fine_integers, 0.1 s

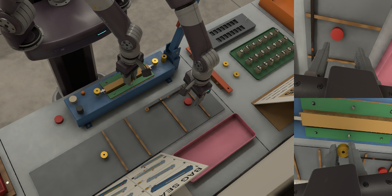R 364 66 120, 0 -1 -100, -29 96 -1, 23. L 539 240 78, -1 0 -100, 100 1 -1, 52. Base. Camera 868 -244 973, -40 32 -86, 56 83 5
36449,6642,11993,4550,-31050,221,2263,53861,23972,7842,-22098,-22280,119,5158,0,0,0

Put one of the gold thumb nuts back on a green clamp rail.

35654,8022,11508,7372,-30505,101,59,53873,23967,7834,-22096,-22277,111,5158,-18,16,2
